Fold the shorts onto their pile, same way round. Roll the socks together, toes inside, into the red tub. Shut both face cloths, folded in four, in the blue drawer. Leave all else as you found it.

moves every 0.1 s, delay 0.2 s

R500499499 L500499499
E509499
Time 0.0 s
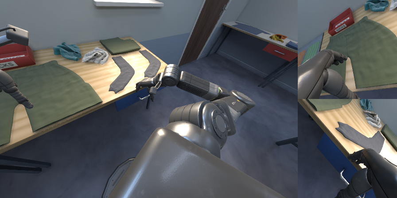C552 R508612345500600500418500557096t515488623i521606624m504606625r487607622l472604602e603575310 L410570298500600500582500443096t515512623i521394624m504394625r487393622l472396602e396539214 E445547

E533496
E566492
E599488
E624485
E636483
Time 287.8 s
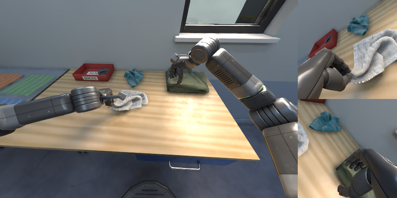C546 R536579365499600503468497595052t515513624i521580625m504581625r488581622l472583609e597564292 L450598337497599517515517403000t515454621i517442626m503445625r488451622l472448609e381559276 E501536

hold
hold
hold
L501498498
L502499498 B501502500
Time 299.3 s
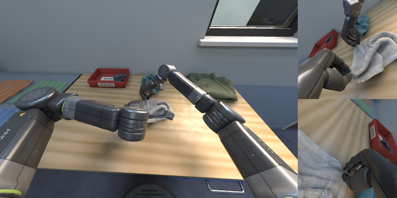C546 R496612363499600500402499520001t516543621i519559626m504559625r488553622l473555609e566577300 L489597317497599517515517403000t515454621i517442626m503445625r488451622l472448609e417559301 E501536

R503484499i494480492l500499500 L497491499e494486499
R504483498500504502500m501490496 L496491500500501500500e491485498
R506481498501510502500t501527486r500499500 L494489501500503500500e488484495
R509478497501514502500t503527486i500477491 L492486502501505500500e483482492
R512476494501515502500m502490496 L489485503500506500500e478481488
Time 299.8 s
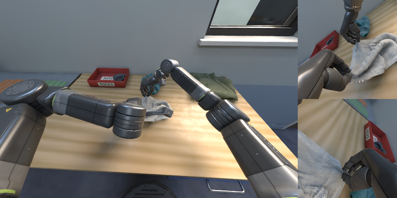C546 R497605362497600500403497523001t516543622i520559626m503558625r488552622l473554609e569574300 L487593316498599517514517402000t515454621i517442626m503445625r488451622l472448609e415552300 E501536

R514474493501515502500l500499500 L486483505500506500500
R516473493501516501500 L485482507500505500500
R517472493501516501500r500499500 L485481508500505500500
R517471492501516502500 L485479509500505500500
R516470491501516502500 L486479509500505500500
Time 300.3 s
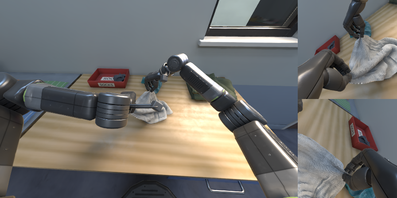C545 R503593361494600504412493548000t516543622i516559626m504557625r488551622l473553609e580572298 L481586319499598517505517402000t515454621i517442626m503445625r488451622l472448609e404544295 E501536

R515471491501515502500t504527486 L489478509500505500500
R512472491501514501500 L492479509501505500500
R511473491501514501500 L493478510501505500500
R509472491501514501500 L494478511500505500500
R509473491501513501500e508484499 L495477512500505500500
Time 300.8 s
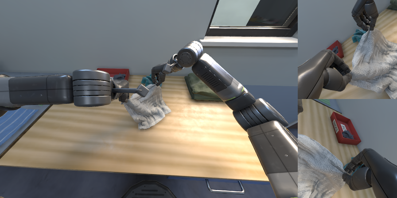C545 R511579357493599508429489569000t515543622i516559626m504557626r488550622l473553609e589568296 L475576325501598517496517402000t515454621i517442626m503445625r488451622l472448609e395541288 E501536

R509473490501513501500 L496476513500505500500
R509473489501513500500 L496476513500505500500
R508472488501513500500 L497475515500505500500
R507472488502513501500 L497475516501505500500
R507472488502513501500m500489495 L497473517501505500500
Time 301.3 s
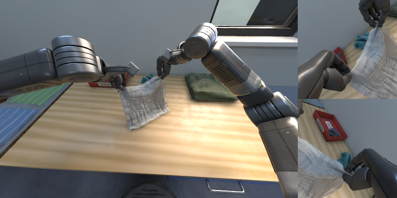C546 R516565352493599511448487584000t515543622i516559626m504558626r488550622l473553609e592560295 L472564331502599517487517402000t515454621i517442626m503445625r488451622l472448609e391538285 E501536

R507473487501513500500 L498473517500505500500
R505472486501513500500 L499472518500505500500
R505473486501513501500 L499472519501505499500
R504478489501510501500t505527486 L499478514501504500500
R502488494 L500488507
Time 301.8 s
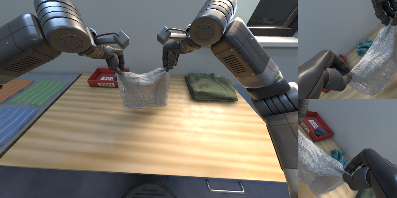C546 R519551347495599515469484594000t515543622i516559626m504558626r488550622l473553609e592551296 L471551340504599517478517404000t515454621i517442626m503445625r488451622l472448609e393535285 E501536

L501496501
Ri504476490l500499500
hold
hold
hold
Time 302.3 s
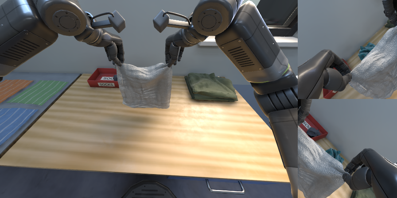C546 R520546344496599517477483596000t514544622i516559626m504558626r488550622l473552609e591547296 L471546345504598517475518405000t515454621i517442626m503445625r488451622l472448609e394533286 E501536

hold
R500499498
hold
hold
hold
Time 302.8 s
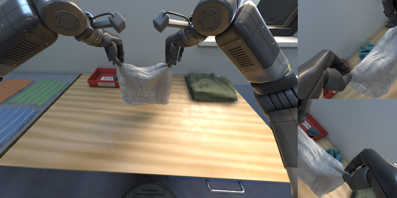C546 R520546344496599517477483596000t514544622i516559626m504558626r488550622l473552609e591547296 L471546344504598517475518405000t515454621i517442626m503445625r488451622l472448609e394533286 E501536

hold
hold
hold
hold
R500499501 L500499501
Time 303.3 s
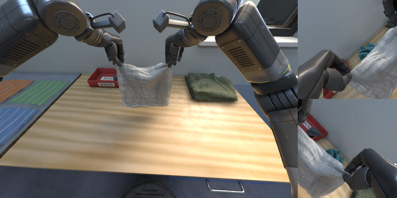C546 R520546344496599517477483596000t514544622i516559626m504558626r488550622l473552609e591547296 L471546344504598517475518405000t515454621i517442626m503445625r488451622l472448609e394533286 E501536

R501499511 L500501512
R502500523 L500503523
R502501529 L499505528
R502502528 L499505528
R502502525501501500500 L499505525500500500500
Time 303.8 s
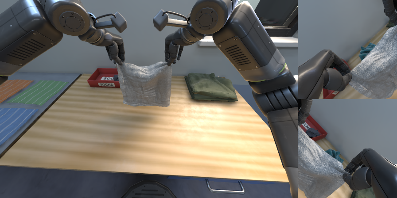C546 R520546349496599517477483596000t514544622i516559626m504558626r488550622l473552609e590547297 L471547350504598517475518405000t515454621i517442626m503445625r488451622l472448609e396534288 E501536

R502502522 L500504523e508502506
R502502520 L500504520e507502505
R502502518 L500505518e507502505
R502503516 L500506516
R501504514 L500506514
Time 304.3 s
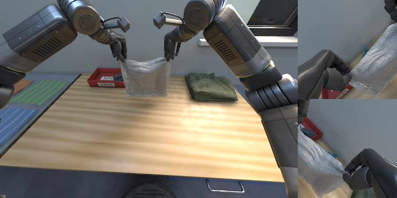C546 R521548362496599517478483596000t514544622i516559626m504558626r488550622l473552609e586548298 L470550362504599517475517405000t515454621i517442626m503445625r488451622l472448609e400536291 E501536

R501504511 L499506511
R501504508 L499506508
R501504505 L500506505
R501504502 L501506502
R500504499501500500500 L501506499501500499500
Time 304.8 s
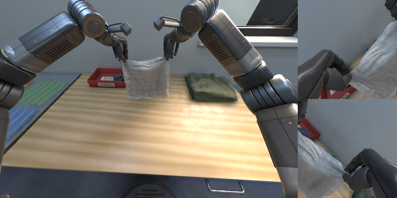C546 R521550369496599517478483596000t514544622i516559626m504558626r488550622l473552609e584549299 L470554370504599517475517405000t515454621i517442626m503445625r488451622l472448609e403538293 E501536

R500504497502500500500 L500506497502500499500
R500506494502500500500 L500506494
R501507492502500501500e509505497 L500507492502500500500
R501508491502500501500 L500508491502500500500
R501507490502500501500 L500508490502500499500
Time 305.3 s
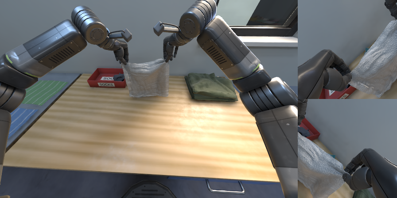C546 R521553369496598519477481596000t514544622i516559626m504558626r488550622l473552609e585551298 L470557370505598518475519405000t515454621i517442626m503445625r488451622l472448609e401540292 E501536

R500508489502500500500 L500507489502500499500
R500508488502500500500 L500507488
R500509487 L500507488502500500500
R501508487501500501500 L500508487
R500508488 L500508487
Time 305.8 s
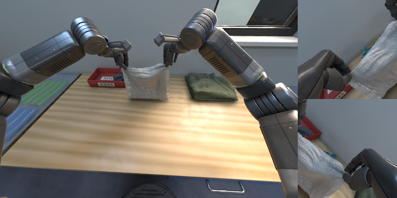C546 R521558364495597522478477595000t514544622i516559626m504558626r488550622l473552609e590554296 L470562365506597522475523406000t515454621i517442626m503445625r488451622l472448609e397543290 E501536

R500508488 L500508487
R500508486 L501508487e493501495
R500508485 L500508486
R501507484 L500507484
R501507484 L500507483
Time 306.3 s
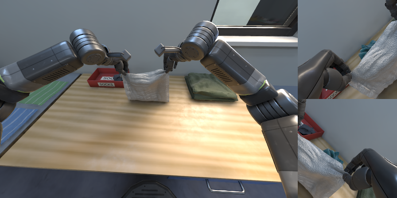C546 R521563358494597523478476595000t514544622i516559626m504558626r488550622l473552609e594559294 L470567358506597523475524406000t515454621i517442626m503445625r488451622l472448609e392545287 E501536

R500508484 L500508483
R500509484 L500508484
R500509484 L500509485
R500509484 L500509485
R500509485499500499500 L500509485499500500500
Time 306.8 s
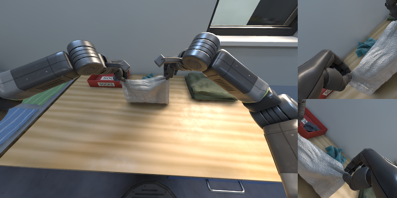C546 R521567351494597523478476594000t514544622i516559626m504558626r488550622l473552609e596562293 L470571351506597523475524406000t515454621i517442626m503445625r488451622l472448609e390547285 E501536

R500509485 L501509485
R500509485499500500500 L500509485499500500500
R500509484498500500500 L500509484499500500500
R501509485e505502496 L500509484499500500500
R500509484 L501510484499500501500
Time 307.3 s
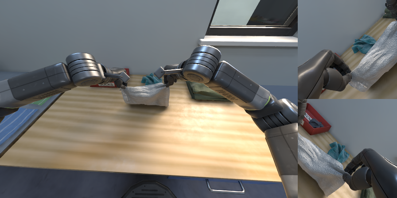C546 R521572343495597522477477595000t514544622i516559626m504558626r488550622l473552609e599565291 L470576344506597522475523406000t515454621i517442626m503445625r488451622l472448609e387549283 E501536

R500510484499500500500 L500510485498500501500
R500511485 L500510485
R500511485 L500510484
R500510484499500499500 L501510484499500500500
R500510484498500499500 L500511484
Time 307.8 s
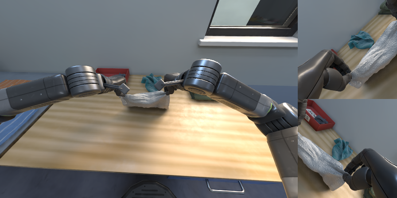C546 R521578336495598520477479595000t514544622i516559626m504558626r488550622l473552609e601567289 L469582337505598520475521405000t515454621i517442626m503445625r488451622l472448609e385552281 E501536

R500510484 L500511484499500500500e496501496
R500510484499500500500 L500511484499500501500
R500511484499500500500 L501510485
R500511484 L501511484498500500500
R500510485499500500500 L500510485
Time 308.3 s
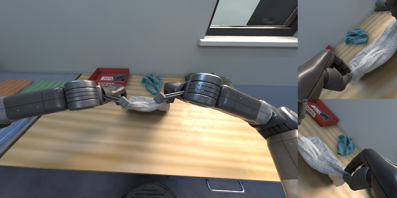C546 R521584328496598518477481596000t514544622i516559626m504558626r488550622l473552609e602570288 L469588329505598519475519405000t515454621i517442626m503445625r488451622l472448609e383553279 E501536

R501506491 L500506490
R501502496
hold
R500499499
hold
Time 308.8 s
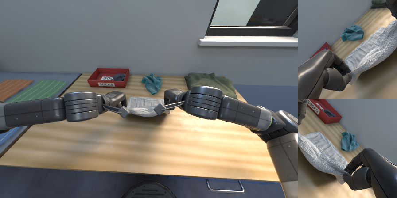C546 R521588323496598517477482596000t514544622i516559626m504558626r488550622l473552609e603573287 L469592323505598517476518405000t515454621i517442626m503445625r488451622l472448609e383555278 E501536

hold
hold
R501499505 L501499505
R502499511499500500500 L502499511499500501500
R503500515 L502499514
R503500515499500499500 L503499514
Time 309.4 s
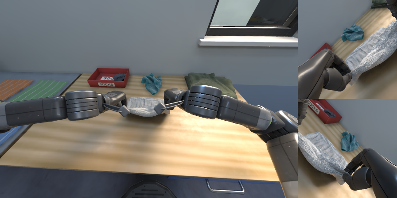C546 R521588324496598517477482596000t514544622i516559626m504558626r488550622l473552609e603573287 L470592325505598517476517405000t515454621i517442626m503445625r488451622l472448609e383555279 E501536

R502500514499500499500e500496501 L502499514499500500500
R501500514499500500500 L502499514
R502500514 L502499515499500500500
R503501515499500500500 L503501515
R503502516 L503501516499500500500
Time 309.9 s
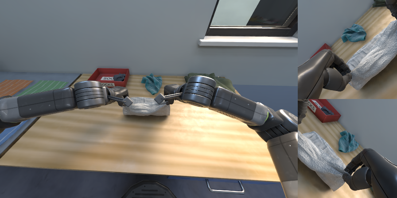C546 R522589332497599515477485596000t514544622i516559626m504558626r488550622l473552609e603572287 L471592333504599514475515404000t515454621i517442626m503445625r488451622l472448609e386555281 E501536

R502503517498501500500 L502502516499500501500
R502505517 L502503516498500501500
R502506518499500499500 L502504517
R502507517499500499500 L502505517499501500500e507499506
R502508517498500500500 L502506516499500500500
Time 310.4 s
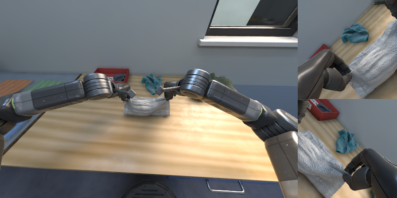C546 R523591341497599512478488597000t514543622i516559626m504558626r488550622l473552609e601572288 L472594341503599511475512404000t515454621i517442626m503445625r488451622l472448609e389556285 E501536

R501508515498500500500 L502506515498500500500
R502508514 L502506513
R501508512499500500500 L501506511499500501500
R501508510499500499500 L501506509499500501500
R501508509499500499500 L501506509
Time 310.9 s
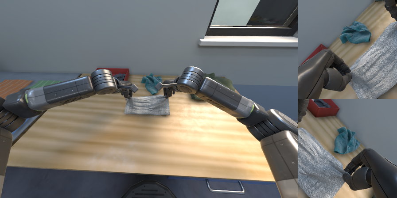C546 R524596350498600508477491597000t514543622i516559626m504558626r488550622l473552609e599574289 L472598350502600508475509404000t515454621i517442626m503445625r488451622l472448609e393557288 E501536

R502509509 L500507509499500500500
R501510508499500500500 L500507508499500500500
R501509507498500500500 L501507507498500500500
R501509507 L501507506
R500509506499500500500 L501507506499500501500
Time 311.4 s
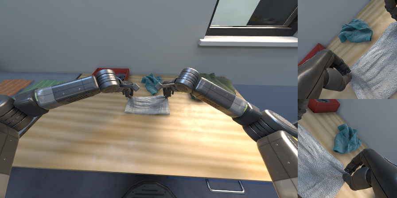C546 R525601355499600506477494597000t514543622i516559626m504558626r488550622l473552609e597576289 L473602354502600506475506403000t515454621i517442626m503445625r488451622l472448609e396558290 E501536

R500509505499500500500 L500507505499500501500
R500507504e498499502 L500507504
R501507503499501499500 L500507503499500500500
R501507502498500499500 L500506502498500500500
R500507502 L501506502
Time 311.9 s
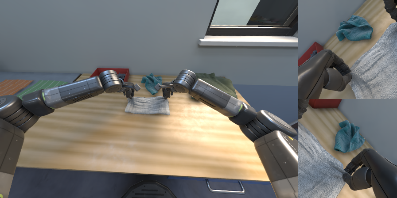C546 R524606357499600504477496597000t514543622i516559626m504558626r488550622l473552609e596576289 L473606357501600504475504403000t515454621i517442626m503445625r488451622l472448609e397560291 E501536

R500507502498500500500 L500506502499500501500
R500506501 L500506501499500501500
R500505500499500500500 L500506500498500501500
R500503499
hold
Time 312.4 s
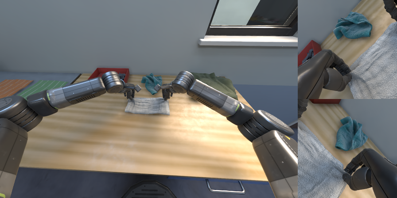C546 R525610358500600501477499597000t514543622i516559626m504558626r488550622l473552609e595577290 L473609358500600501475501403000t515454621i517442626m503445625r488451622l472448609e399561292 E501536

Rt505528485 L500500499
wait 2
R500500499500502500500 L500501498500498500500
R501502499500504500500 L500502498500496500500
R500503499500505499500 L501504498500495500500
R501503499500505499500 L500504498500495500500e502500501
